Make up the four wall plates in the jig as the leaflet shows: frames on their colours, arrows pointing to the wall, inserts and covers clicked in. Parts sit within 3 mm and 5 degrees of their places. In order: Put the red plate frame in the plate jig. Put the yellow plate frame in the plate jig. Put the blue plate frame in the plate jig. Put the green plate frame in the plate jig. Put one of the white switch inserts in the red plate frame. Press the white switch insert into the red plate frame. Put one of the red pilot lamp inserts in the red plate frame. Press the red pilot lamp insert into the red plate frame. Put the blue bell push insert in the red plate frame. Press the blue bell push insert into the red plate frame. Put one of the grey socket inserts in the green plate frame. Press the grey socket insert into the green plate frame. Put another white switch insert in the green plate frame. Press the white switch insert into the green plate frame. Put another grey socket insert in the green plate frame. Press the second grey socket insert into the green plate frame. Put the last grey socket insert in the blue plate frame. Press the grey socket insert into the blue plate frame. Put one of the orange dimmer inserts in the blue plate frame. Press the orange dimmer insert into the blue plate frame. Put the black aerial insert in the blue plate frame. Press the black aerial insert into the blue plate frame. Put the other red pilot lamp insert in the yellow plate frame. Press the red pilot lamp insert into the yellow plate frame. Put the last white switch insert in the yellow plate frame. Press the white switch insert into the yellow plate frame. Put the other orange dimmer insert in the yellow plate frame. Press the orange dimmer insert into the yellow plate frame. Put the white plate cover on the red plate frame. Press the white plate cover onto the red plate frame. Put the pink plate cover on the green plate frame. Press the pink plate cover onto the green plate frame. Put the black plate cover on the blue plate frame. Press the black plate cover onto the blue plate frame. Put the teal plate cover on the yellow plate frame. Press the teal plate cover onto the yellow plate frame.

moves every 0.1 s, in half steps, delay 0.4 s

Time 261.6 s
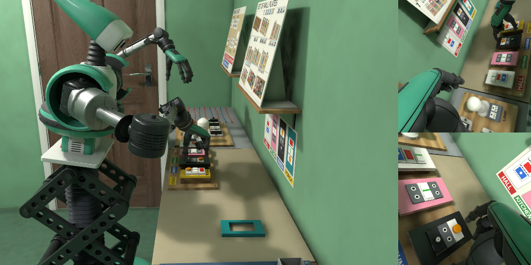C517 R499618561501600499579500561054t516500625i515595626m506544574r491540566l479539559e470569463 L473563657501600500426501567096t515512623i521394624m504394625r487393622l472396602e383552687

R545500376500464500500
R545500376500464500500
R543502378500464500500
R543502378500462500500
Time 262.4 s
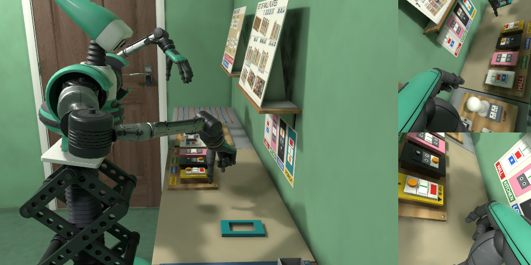C517 R516617511500600500541500591055t515499624i515595626m506544574r491540566l479539559e441560440 L473563657501600500426500567096t515512623i521394624m504394625r487393622l472396602e383552687

R539534396498468500500
R528550417498476500500
R519552441498482500500
R509540468
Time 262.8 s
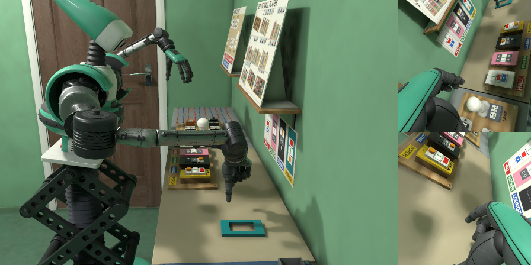C517 R525618485499600501515499599055t515499624i515595626m506544574r491540566l479539559e443561441 L473563657501600500426500567096t515512623i521394624m504394625r487393622l472396602e383552687

R505526488498496500500
R502512496
hold
hold
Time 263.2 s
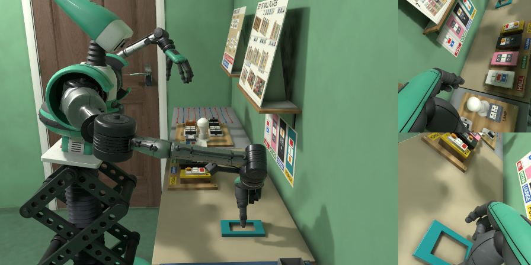C517 R530627469499600501499499600055t515499624i515595626m506544574r491540566l479539559e453564446 L473563657501600500426500567096t515512623i521394624m504394625r487393622l472396602e383552687

hold
R500502500
R498506500500500498500
R498510500
R498512498500502498500
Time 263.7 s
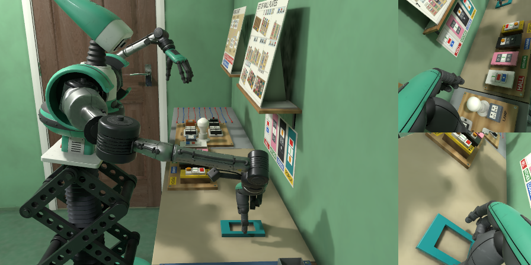C517 R530630469499600500498500600055t515499624i515595626m506544574r491540566l479539559e454566448 L473563657501600500426500567096t515512623i521394624m504394625r487393622l472396602e383552687

R500512500
R500512500
R500510500
R500510500
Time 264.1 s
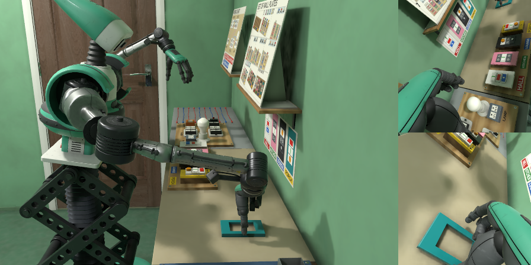C517 R530631468500600500498500600055t515499624i515595626m506544574r491540566l479539559e454566447 L473563657501600500426500567096t515512623i521394624m504394625r487393622l472396602e383552687

R500512500
R500512500
R500510500
R500500500t499503500i500499500
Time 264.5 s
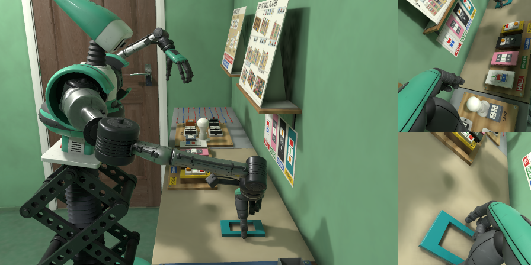C517 R530633468500600500499500600055t515499624i515595626m506544574r491540566l479539559e454567447 L473563657501600500426500567096t515512623i521394624m504394625r487393622l472396602e383552687

Rt500508501i501494501m500500498r500500498l500500499
R500500498t500509501i501493501m500500497r500500497l500500497
Rm500500497l501500497
Ri500496500m500500497r500500497
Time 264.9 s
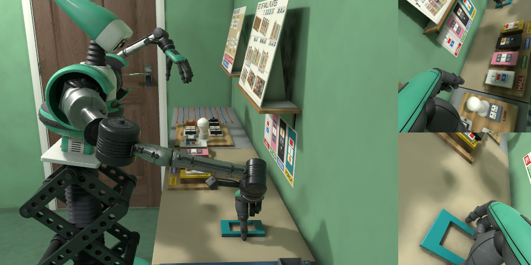C517 R530635469501600500499500600056t515498624i515595626m506544574r491540566l479539559e454568448 L473563657501600500426501567096t515512623i521394624m504394625r487393622l472396602e383552687

Ri500497500m500500497r499500497l501501498
Rt500501500i500500499m500500497l500500498
Rt500504500i500498500m500500497r500501498l500500498
R498500500m500500497r500501498l500501498
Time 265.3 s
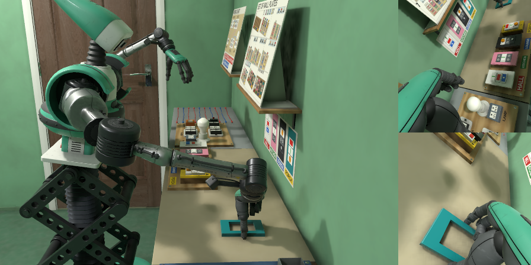C517 R530635468500600500499500600046t515505625i515589626m506544571r491540563l479539557e454568448 L473563657501600500426500567096t515512623i521394624m504394625r487393622l472396602e383552687

Rt500506499i500495500
Rm500501498r500501498
R500500500i500494500l500501499
Rt500507500i500493500r500501499
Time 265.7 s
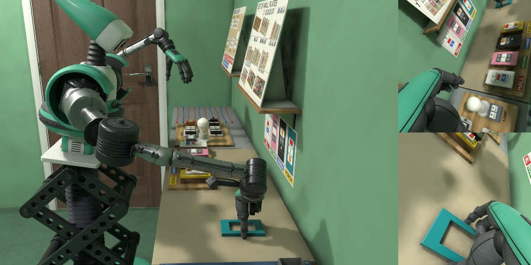C517 R530635468500600500499500600046t515505625i515589626m506544567r490541560l479540554e454568448 L473563657501600500426500567096t515512623i521394624m504394625r487393622l472396602e383552687

R500498500i500492500
R500492500t500508500
R500484502
R498470506
R491458518
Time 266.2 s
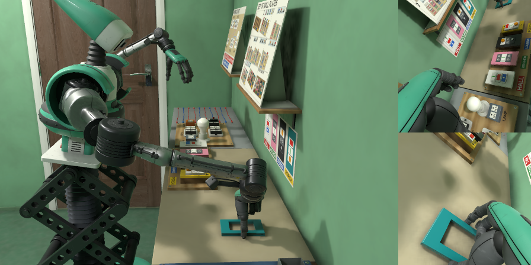C517 R530635468500600500499500600044t515507624i515588626m506545564r490542558l478542552e454568448 L473563657501600500426500567096t515512623i521394624m504394625r487393622l472396602e383552687

R480446539502498498500
R471440563
R458440588504498498500
R449446606504498498500
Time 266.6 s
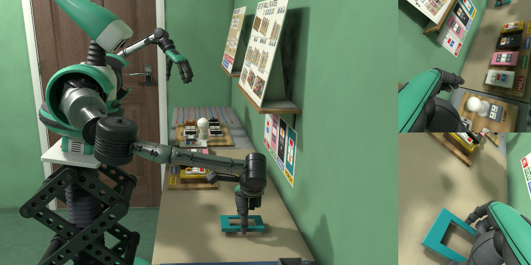C517 R530630469500600500499500600044t515507624i515588626m506545564r490542558l478542552e453567447 L473563657501600500426500567096t515512623i521394624m504394625r487393622l472396602e383552687

R445458616506498498500
R443470618506498498500e478488489
R443484618506498496500e488488493
R443494620506498496500
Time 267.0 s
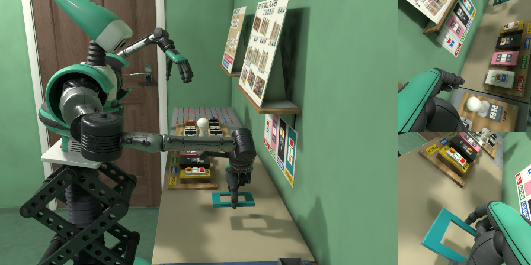C517 R524620481502600501498499600044t515507624i515588626m506545564r490542558l478542552e447563443 L473563657501600500426500567096t515512623i521394624m504394625r487393622l472396602e383552687

R443500620508498498500
R445504618508498498500
R447508610
R452514598506500498500
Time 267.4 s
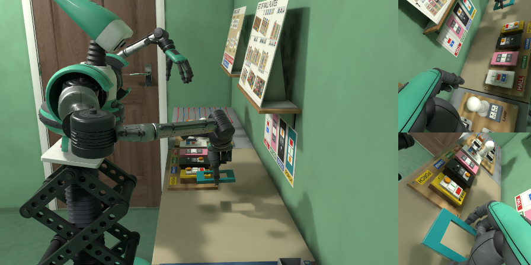C517 R512613509505600505496496600044t515507624i515588626m506545564r490542558l478542552e442560440 L473563657501600500426500567096t515512623i521394624m504394625r487393622l472396602e383552687

R463518574506500496500
R476518551
R489512526
R496508510
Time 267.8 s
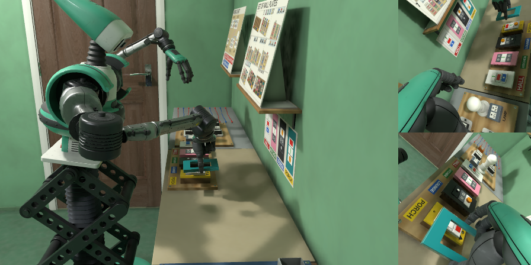C517 R500615533506599508495492600044t515507624i515588626m506545564r490542558l478542552e446562442 L473563657501600500426500567096t515512623i521394624m504394625r487393622l472396602e383552687

R498504502
hold
hold
hold
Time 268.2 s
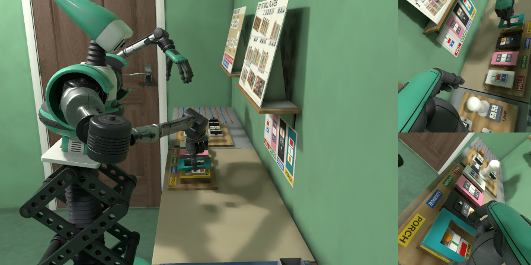C517 R496618542508599510495490599044t515507624i515588626m506545564r490542558l478542552e450565445 L473563657501600500426500567096t515512623i521394624m504394625r487393622l472396602e383552687

R502502498502500498500
R502504498504502496500
R502506498
R500508498
R500510500
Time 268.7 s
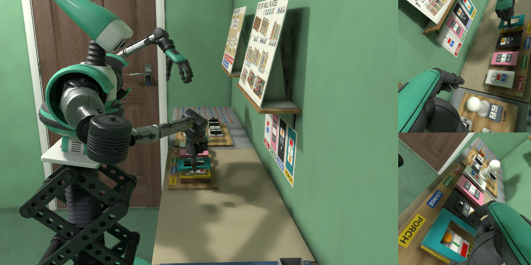C517 R496618542508599510495490599044t515507624i515588626m506545564r490542558l478542552e450565445 L473563657501600500426500567096t515512623i521394624m504394625r487393622l472396602e383552687

R500510500
R500510500
R500510500
R500510500e502496500
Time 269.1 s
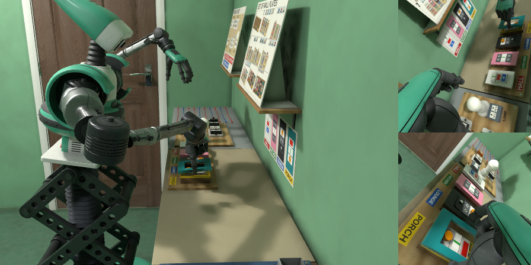C517 R496620542509599512496488599044t515507624i515588626m506545564r490542558l478542552e449565444 L473563657501600500426500567096t515512623i521394624m504394625r487393622l472396602e383552687

R500508500
R502506502
R504502504
R504502504498500500500
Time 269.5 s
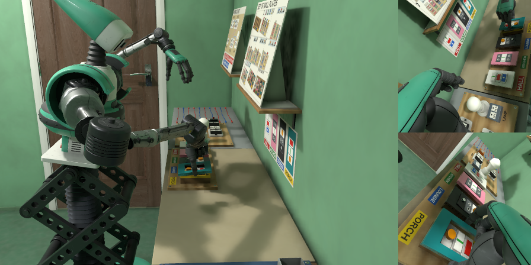C517 R496622542509599512496488599044t515507624i515588626m506545564r490542558l478542552e449566444 L473563657501600500426500567096t515512623i521394624m504394625r487393622l472396602e383552687

R502502504496500502500
R502504504492500506500
R502506504486500509500
R502506504486500509500
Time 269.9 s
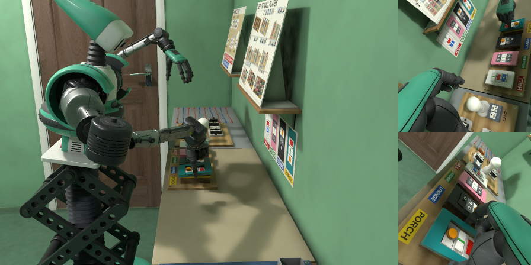C517 R497623543509599512496488599044t515507624i515588626m506545564r490542558l478542552e450566445 L473563657501600500426500567096t515512623i521394624m504394625r487393622l472396602e383552687

R502506502488500507500
hold
hold
R500504500t500507500i501494500
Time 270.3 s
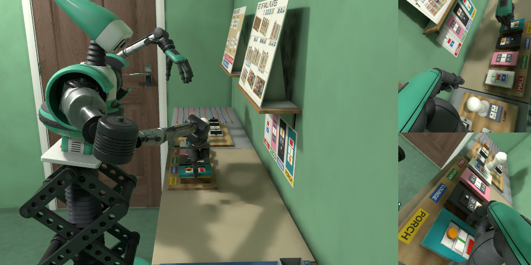C517 R497625543505600504496496600044t515507624i515587626m506545564r490542558l478542552e453566447 L473563657501600500426500567096t515512623i521394624m504394625r487393622l472396602e383552687

R500508500t500503500i500497500
Rt500499500i499500500
R500500500t500499500i500501500
R500490500t500498500i500502500
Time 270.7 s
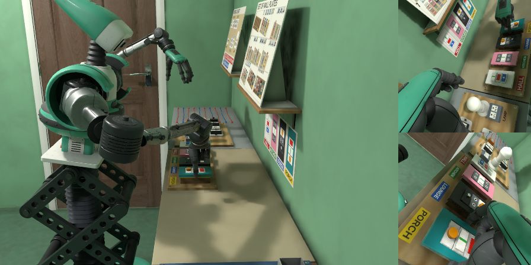C517 R497625543502600500496500600044t515507624i515587626m506545564r490542558l478542552e456566449 L473563657501600500426500567096t515512623i521394624m504394625r487393622l472396602e383552687

R500480500500502502500t500498500i500502500
R498476500500508502500t500496500i500504500
R498480500500516500500t500495500i500504500m500499504r500500502l500499502
R500486500500538500500m500499507l500498505
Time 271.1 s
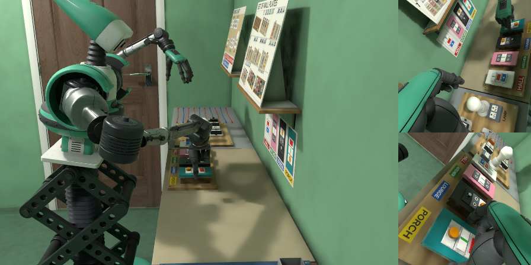C517 R497626543502600500496500600047t515505624i515589625m506545564r490542558l478542552e456567449 L473563657501600500426500567096t515512623i521394624m504394625r487393622l472396602e383552687

R500492500498560502500m500499507r500498506l500499503
R498496500498574502500i500501500m500500505r500499505l500500503
R498498500498582502500m500500503r500499505
R498498502500584502500r500500502e502500502
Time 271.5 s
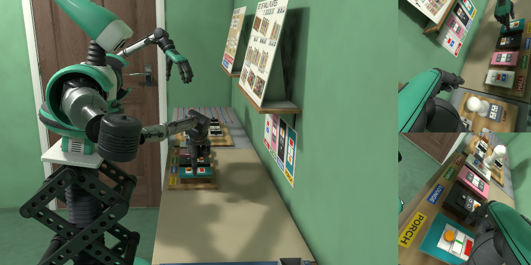C517 R497622543502600500505500600053t515500624i515593625m506544567r490542559l478541554e455565448 L473563657501600500426500567096t515512623i521394624m504394625r487393622l472396602e383552687

R500498502500580502500m500500501r500500502l500500501
R502502502500562500500
R502508502500542500500l501499502
R500520500498522500500
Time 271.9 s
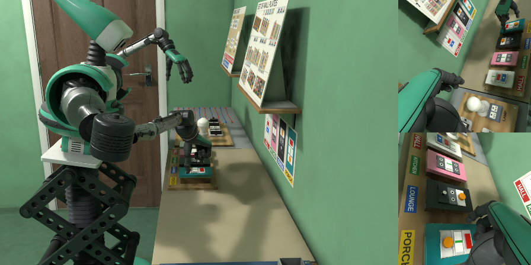C517 R497621543500600498556502583054t515499624i515594625m506544573r490540565l478540557e452564446 L473563657501600500426500567096t515512623i521394624m504394625r487393622l472396602e383552687

R498528500
R500530498
R498536498
R498538496i501501500
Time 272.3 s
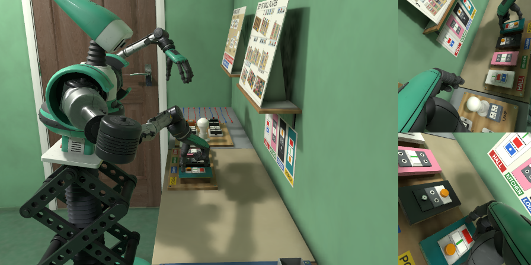C517 R497622543499600498584501554054t515499624i515594625m506544574r490540566l478540559e454566448 L473563657501600500426500567096t515512623i521394624m504394625r487393622l472396602e383552687

Rt502502501i502502500
hold
Rt503503501i503502500
Rt503503501i503503500
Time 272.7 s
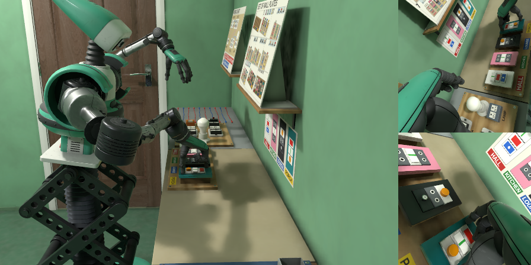C517 R497623544502600498585500553055t513498624i513593625m506544574r490540566l479539560e455568448 L472563657501600500426501567096t515512623i521394624m504394625r487393622l472396602e383552687

Ri503503500
R498534496t503504501i503503500
R498514496
R500494496t503504501i503503500
R504478496500498504500t503502501
R504462492502496502500t500499500i501500501
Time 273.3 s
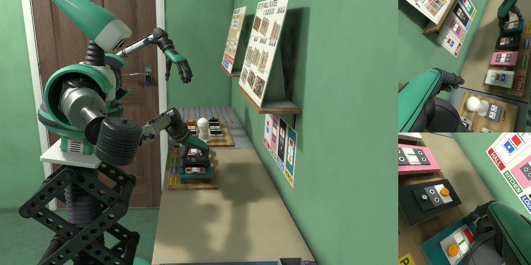C517 R497623544501600498585500553055t514498624i514593625m506544574r490540566l479539560e455568449 L472563657501600500426501567096t515512623i521394624m504394625r487393622l472396602e383552687

R499440470502492502500t499498499i499498500
R492418446502484502500t498498499i498498500
R488402415502476502500
R481402393500472500500
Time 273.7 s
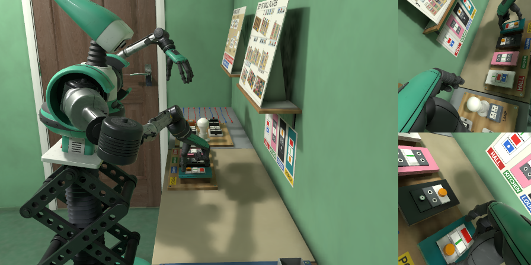C517 R498621543499600498584502554053t517502625i517596625m506544574r490540566l479539560e455567448 L473564657501600500426500567096t515512623i521394624m504394625r487393622l472396602e383552687

R475422385500470500500
R471450389502470500500
R474480411502476500500
R481500435500482498500
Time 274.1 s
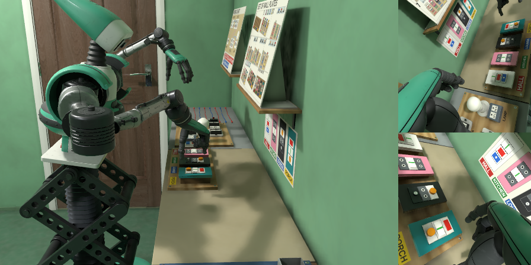C517 R496603530498600499577502564054t515500624i515594625m506544574r490540566l479539560e442559440 L473563657501600500426500567096t515512623i521394624m504394625r487393622l472396602e383552687

R488508463
R491506484e482504501
R494504496
hold
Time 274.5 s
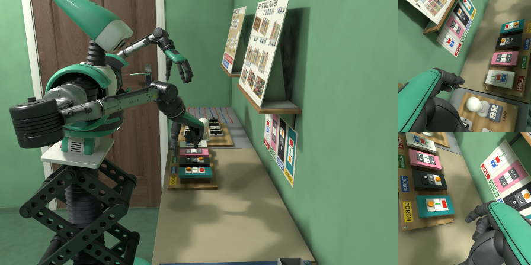C517 R490594509499600500564501577054t515499624i515595625m506544574r490540566l479539560e416553434 L473563657501600500426501567096t515512623i521394624m504394625r487393622l472396602e383552687

hold
hold
hold
hold
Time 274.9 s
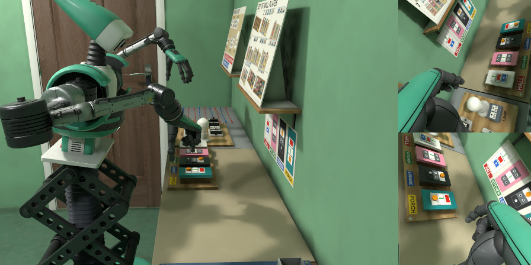C517 R488596506500600499562501579054t515499624i515595625m506544574r490540566l479539560e409553434 L473563657501600500426500567096t515512623i521394624m504394625r487393622l472396602e383552687

hold
hold
hold
hold
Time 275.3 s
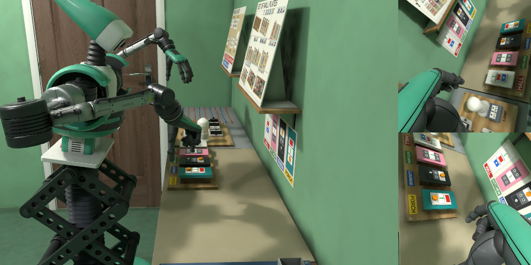C517 R488596506499600499562501579054t515499624i515595625m506544574r490540566l479539560e409553434 L473563657501600500426500567096t515512623i521394624m504394625r487393622l472396602e383552687

hold
hold
hold
hold
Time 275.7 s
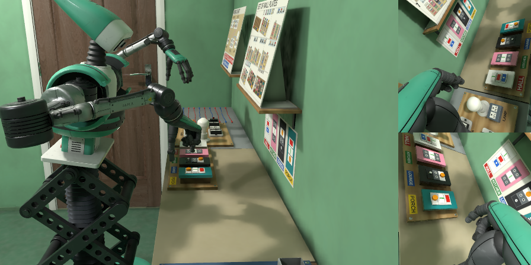C517 R488596506499600499562501579054t515499624i515595625m506544574r490540566l479539560e409553434 L473563657501600500426500567096t515512623i521394624m504394625r487393622l472396602e383552687

done
